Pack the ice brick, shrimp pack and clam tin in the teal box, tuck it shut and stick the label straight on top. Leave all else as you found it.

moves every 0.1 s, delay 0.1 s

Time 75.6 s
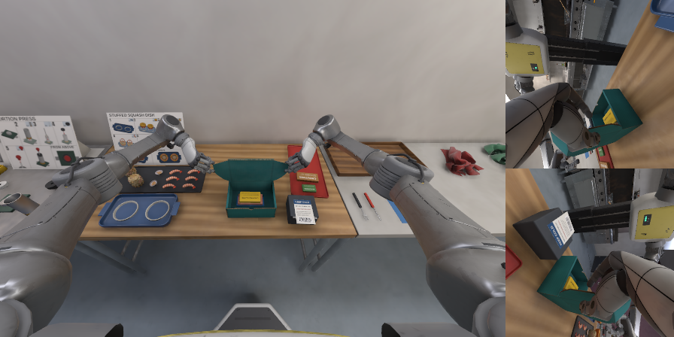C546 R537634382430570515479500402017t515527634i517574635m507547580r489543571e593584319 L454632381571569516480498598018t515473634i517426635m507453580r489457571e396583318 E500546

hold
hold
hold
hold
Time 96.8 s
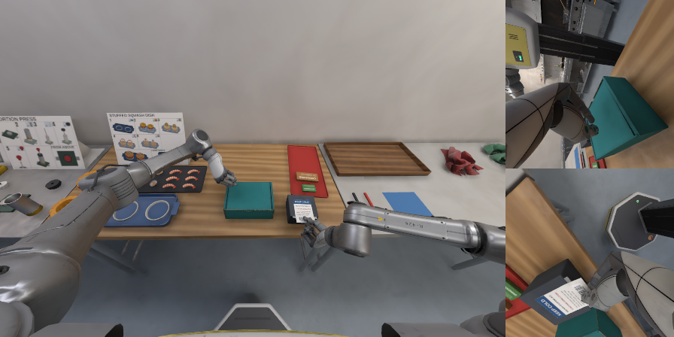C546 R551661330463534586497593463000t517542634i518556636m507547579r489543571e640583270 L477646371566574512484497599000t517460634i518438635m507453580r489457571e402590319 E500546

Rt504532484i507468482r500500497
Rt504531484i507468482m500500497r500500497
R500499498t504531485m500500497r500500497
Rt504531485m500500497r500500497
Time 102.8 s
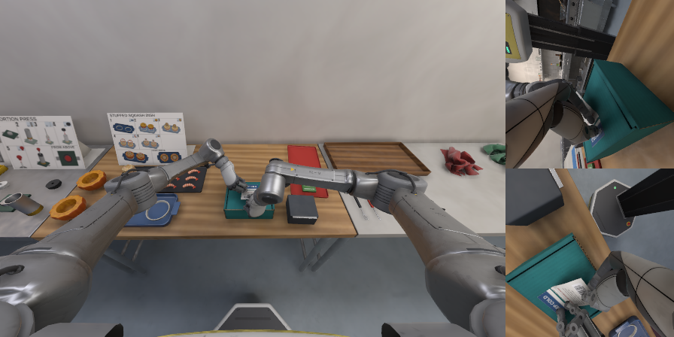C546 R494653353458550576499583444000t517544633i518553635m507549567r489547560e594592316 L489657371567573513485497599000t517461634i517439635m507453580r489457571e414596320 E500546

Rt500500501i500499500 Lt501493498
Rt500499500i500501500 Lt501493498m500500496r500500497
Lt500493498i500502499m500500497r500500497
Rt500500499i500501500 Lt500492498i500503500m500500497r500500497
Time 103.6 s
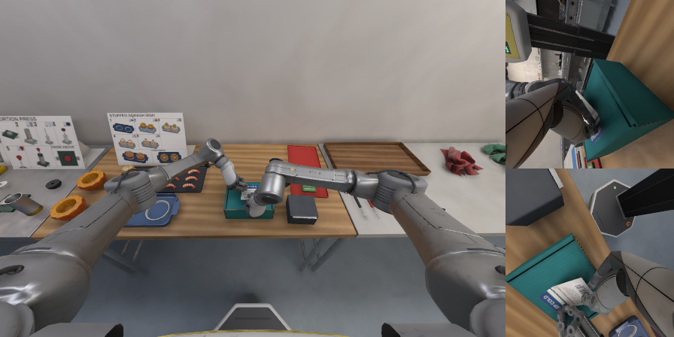C546 R494652353458550576499583444000t517539633i518559635m507549568r489547560e594592316 L489657371567573513484496599000t517458633i518445633m507452573r489456564e414596320 E500546

Rt500499501i499508499m500500505r500499506 Lt499504501m500501504r500500506
Rm499501504r500499506 Lt499504501i499494502m500499502
Rm499499507r500499505 Li499494502
Ri499501500m500498505 Li499493502
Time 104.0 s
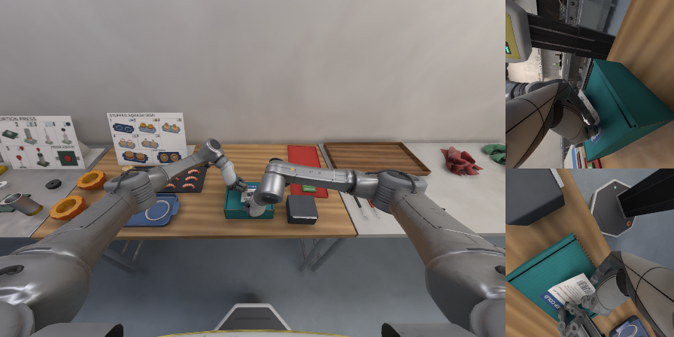C546 R494652353459550576499583444006t516536634i517569634m507548575r489544569e594592316 L489657371567573513484497599000t517459634i518442634m507454579r489456571e413596320 E500546

Ri499499501m500499504r500499502 Lt499504501m500499501
Li499492502
Ri500498501 Lt499505502
Ri500497500 Li499491503
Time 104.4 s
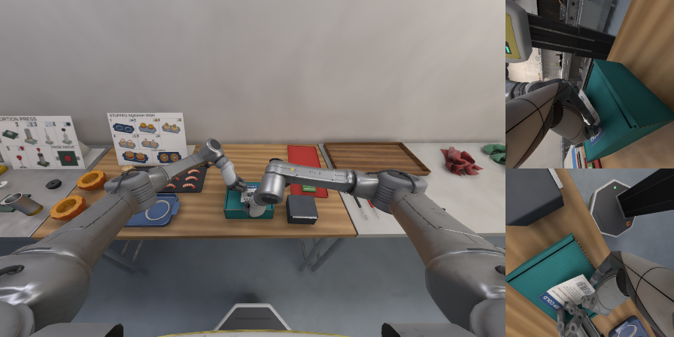C546 R494652353458550576499583444005t516536634i516568635m507547580r489543571e594592316 L489657371567573513484497599000t517460634i518441635m507453580r489456572e414596320 E500546

Li499492502
R500500498i500498500
R500500495i500498500 Lt499505501
R500500491
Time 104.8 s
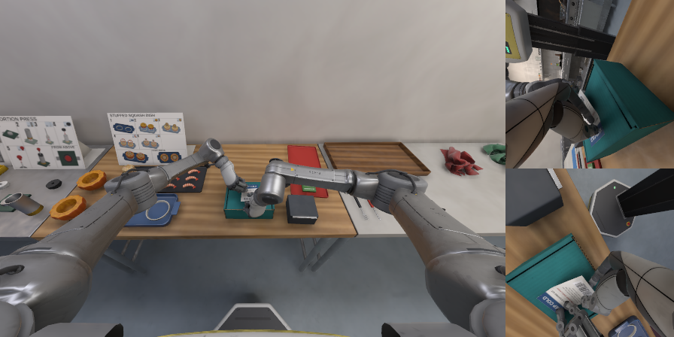C546 R494652353459550576499583444004t516536634i517565636m507547580r489543572e594592316 L489656371567573513484497599000t517459635i517438636m507453580r489456572e414596320 E500546

R500499486 Lt499506501
R500498480
R500497475e501501499 Lt499507501
R500498481i500501500 Li500498501
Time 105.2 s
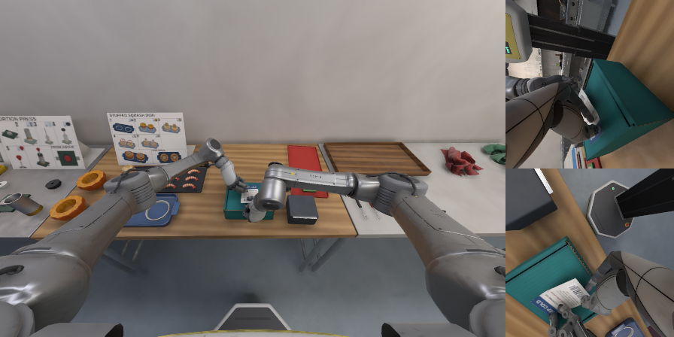C546 R494652347458550576499583444003t516536634i517564636m507547580r489543572e595593315 L489656371567573513484497599000t517460634i517436636m507453580r489456572e413596320 E500546

R500500487
R499500493
Lt499505502i499497501
hold
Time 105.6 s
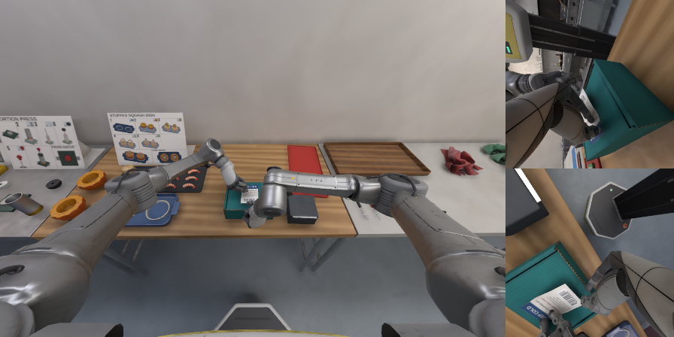C546 R494652342458550576499583444003t516536634i517564635m507547580r489543572e595594315 L489656371567573513484497599000t517461634i517437636m507453580r489456572e414596321 E500546

R500500500
Lt499505501i500498500
hold
hold
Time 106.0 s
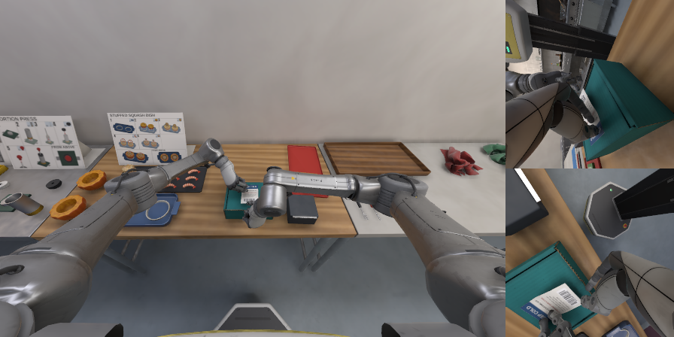C546 R494652342458550576499583444003t516536634i517564635m507547580r489543572e595594315 L489656371567573513484497599000t517461635i517437636m507453580r489456572e414596321 E500546

R500501501 Li500499500
hold
Li500500499
hold
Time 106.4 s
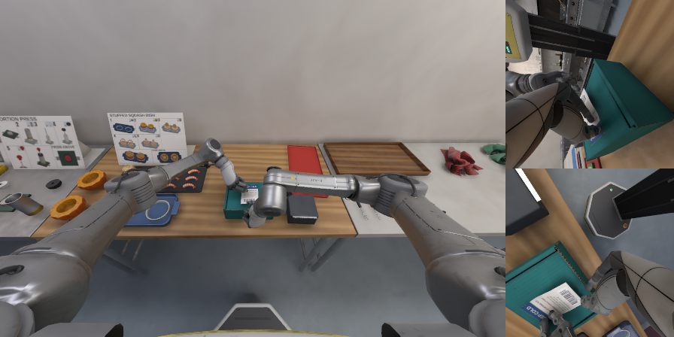C546 R494652343458550576499583444003t516536634i517564635m507547580r489543572e595594315 L489656371567573513484497599000t517461634i517436636m507453580r489456572e414596321 E500546

Li500501500
R501497501499500500500
R503490505497500500500 Li500501500
R505486513494501500500 Lt499504501i500501500
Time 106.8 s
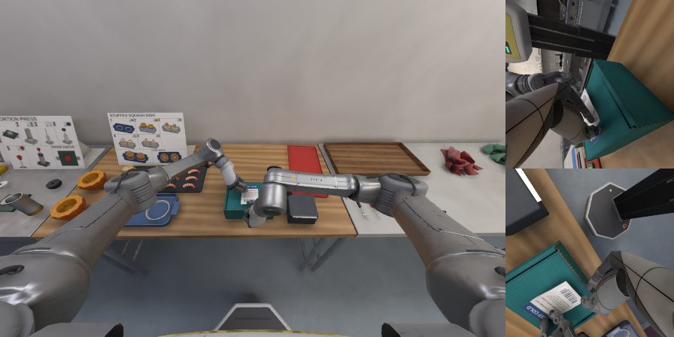C546 R494651343458551575499582443003t516536634i517564635m507547580r489543572e595594315 L489656371567573513484497599000t516462635i517437636m507453580r489456572e414596321 E500546

R506488525492501500500
R507493536492500500500 Lt499503501
R506499545492500500500 Li500501500
R506503549492500500500
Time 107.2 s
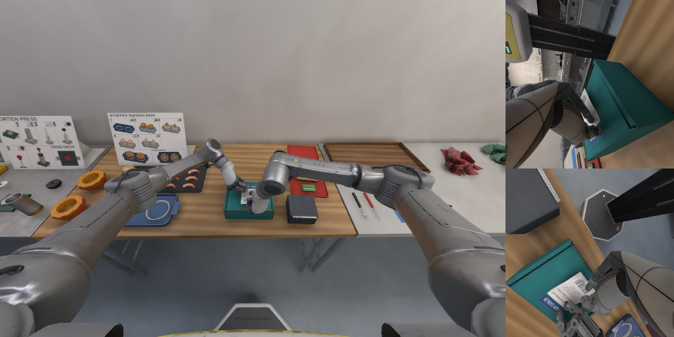C546 R497648354459559569499576435003t516536634i517564635m507547580r489543572e596588317 L489656371567573513484497599000t516462635i517438636m507453580r489456572e414596321 E500546

R505504550492500500500
R505506544493500500500
R504508531496500501500 Lt499502500
R503510517
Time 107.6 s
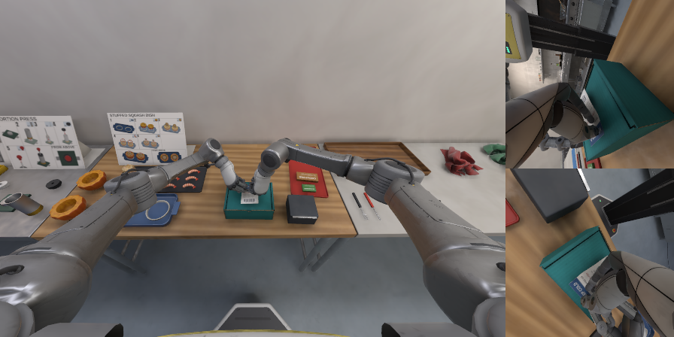C546 R499650373459567562499567426003t516536634i517564635m507547580r489543572e590587320 L489656371567573513484497599000t516462635i517438636m507453580r489456572e414596320 E500546

R501512507500501500500 Li501502499
R501511501
R500508496 Lt500501500
R500505492 Li500502500
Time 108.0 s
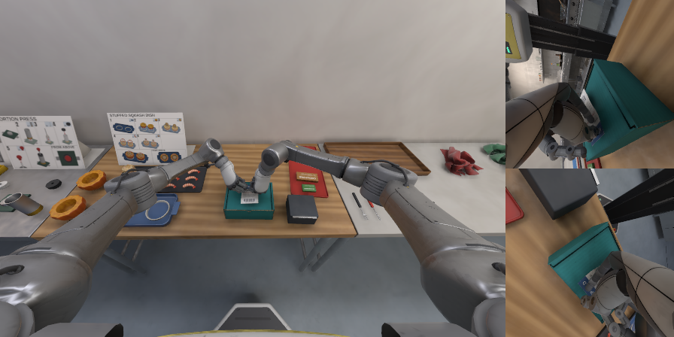C546 R500654376459567562498567426002t516536634i517563635m507547580r489543572e588589320 L489656371567573513484497599001t516462634i517438635m507453580r489456572e414596321 E500546

R500503486i499504501
R500502482 Lt500500501
R500502480i499507502 Lt500499500
R500502481i499508502 Lt500499500
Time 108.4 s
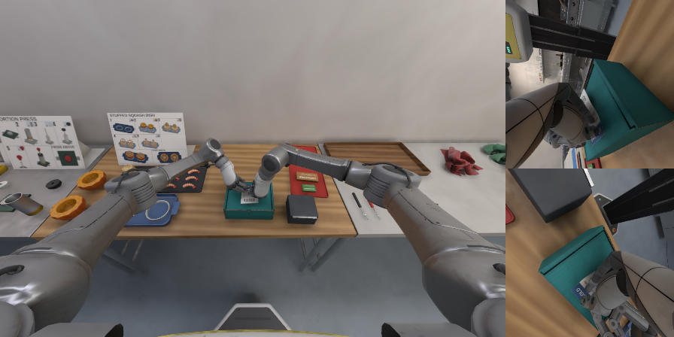C546 R499655370459567562498567426001t516536634i518560634m507547580r489543572e590590319 L489656371567573513484497599000t516462635i517438636m507453580r489456572e414596321 E500546

R500502480i499509502
R500502480i498510502 Lt500499500
R500502481i498511502
R500502481i498512503 Lt500498500
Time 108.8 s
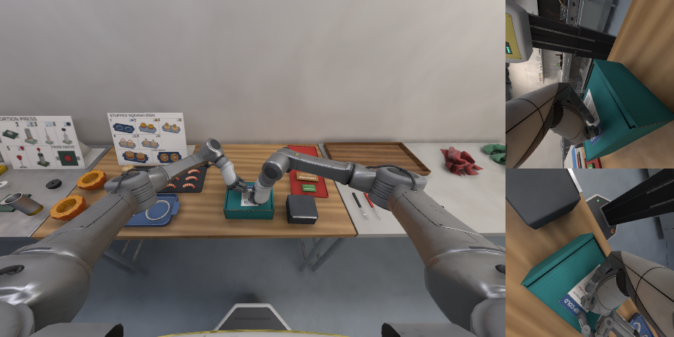C546 R499655363459567562498567426001t516536634i517561634m507547580r489543572e593590318 L489656371567573513484497599000t516462635i517438636m507453580r489456572e414596321 E500546

R500503480i498512503
R500503481i498512503
R500502484 Li500503499
R500502488i498513502 Li501503499
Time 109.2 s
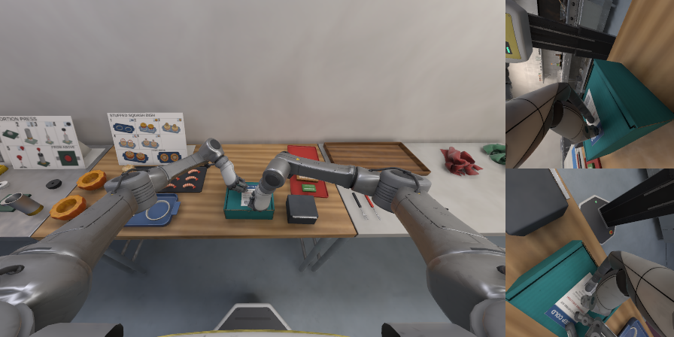C546 R499655356459567562497567426002t516536634i517562635m507547580r489543572e595591316 L489656371567573513484497599000t516462635i517438636m507453580r489456572e414596321 E500546

R500503493
Ri498513502 Lt501498499
hold
Ri498514503 Lt501497499
R501500498t499496500i497518502 L500506499t500499499i500500499
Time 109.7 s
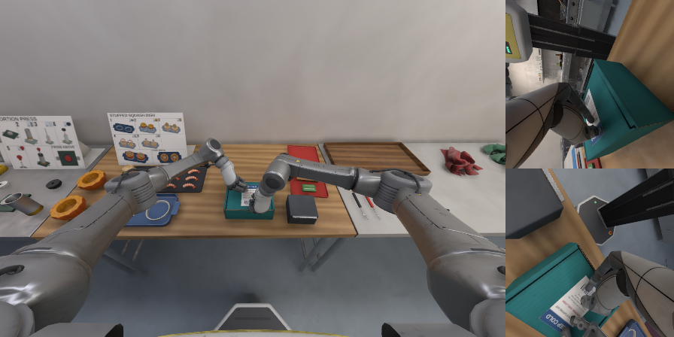C546 R499655354459567562498567426002t516537634i517563635m507547581r489543572e596591316 L489656371567573513484497599000t516462635i517438636m507453580r489456572e414596321 E500546

R501496498t499493501i497523502 L500501499t500503499i500496498
R502490498t498490500i497528500 L498494498t499508499i500491498
R507482497499500500500t498489500i498529499 L492483496500498500500t498513499i499487499
R515476495499502501500t498489500i500528498 L483473492500495499500t498513500i499487501
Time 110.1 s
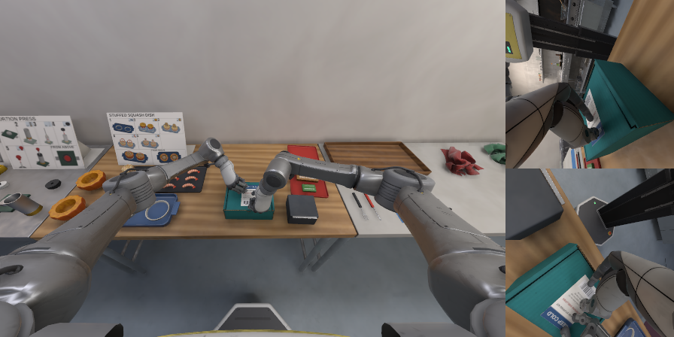C546 R500652353459567562498567426019t515528634i515580636m507547580r489543572e596590315 L488655370566574513484497599009t516467633i517432634m507453580r489456572e413595320 E500546

R528473491498503503500t499492500i501515498 L470470486500492498500t498511501i499489502
R538473489498504504500t499495500i501492501 L460470483500490497500t499508501i500492502
R545474490497505505500i501484502 L454471481500488497500
R548475490497505505500i501486501 L452472482500487496500i500498500
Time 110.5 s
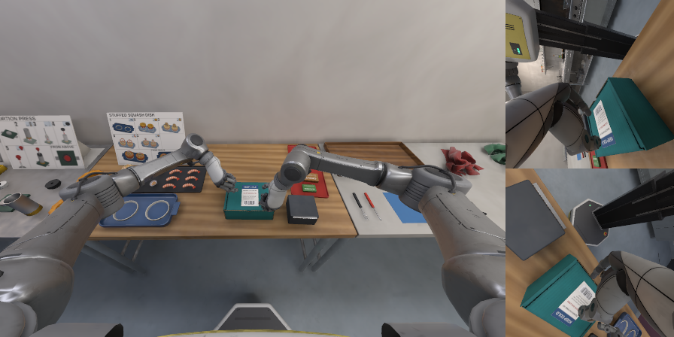C546 R512641350459567562491565424036t513518634i516594635m507547580r489543572e608584311 L475643366566572522472497596029t513480634i516418636m507453580r489456572e394592313 E500546

R550475490497505505500i500493500e545478468 L451472482500487496500t500501500
R549475491497505505500 L452473482500488496500
R548476491497506505500i500499500 L453474482500488496500
R542480492497505505500 L459477484500489496500
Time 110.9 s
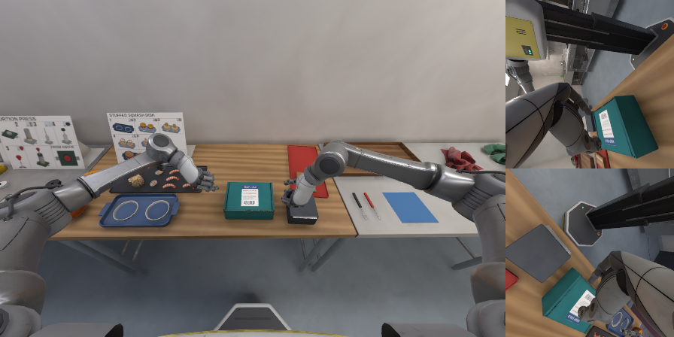C546 R533631346459567562481560422031t513518634i516584635m507547580r489543572e627576297 L455632360563569535454498589031t513482634i516417636m507453580r489456572e371588297 E500546

R530485494498503503500 L470483488500492497500
R519491496499502502500 L482490493500496498500
R508496499 L492496498
hold
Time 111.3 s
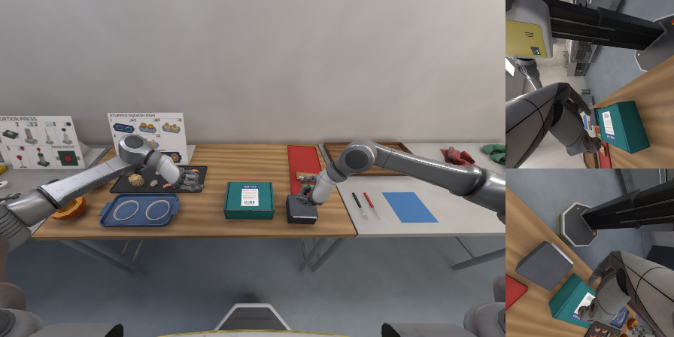C546 R544626344459566562475557422031t513518634i516584635m507547580r489543572e637570287 L444625357562567541445500584031t513482634i516417636m507453580r489456572e360584286 E500546

R501500500
hold
hold
hold
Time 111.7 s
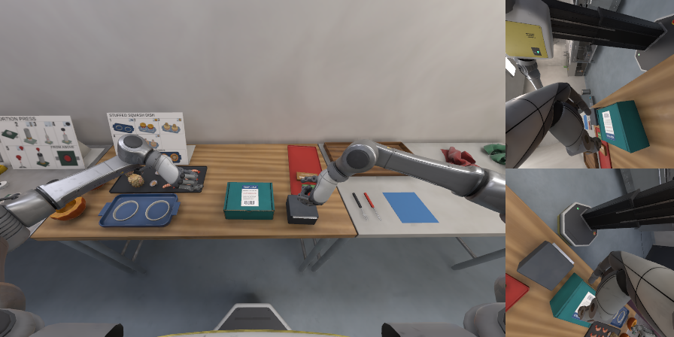C546 R544626344459566562475557422031t513518634i516584635m507547580r489543572e637569285 L444626356562567541445500584031t513482634i516417636m507453580r489456572e360583285 E500546

R500499497 L501499498
R500499497
hold
hold
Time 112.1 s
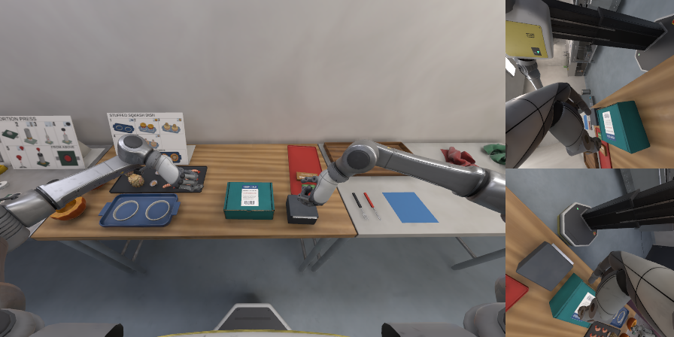C546 R544625344459566562474557422031t513518634i516584635m507547580r489543572e637569285 L444625356562567541445500584031t513482634i516417636m507453580r489456572e360583285 E500546

hold
hold
hold
hold
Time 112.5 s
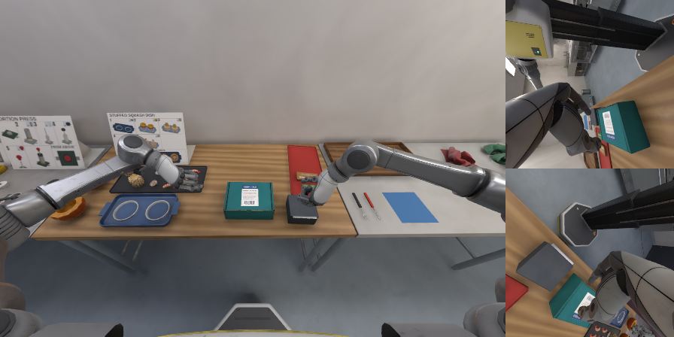C546 R544625343459566562475557422031t513518634i516584635m507547580r489543572e637569285 L444625356562567541445500584031t513482634i516417636m507453580r489456572e360583285 E500546

hold
hold
hold
hold
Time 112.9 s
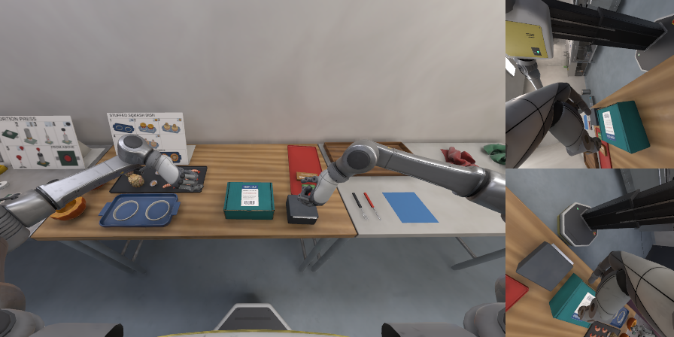C546 R544625343459566562475557422031t513518634i516584635m507547580r489543572e637569285 L444625356562567541445500584031t513482634i516417636m507453580r489456572e360583285 E500546

done
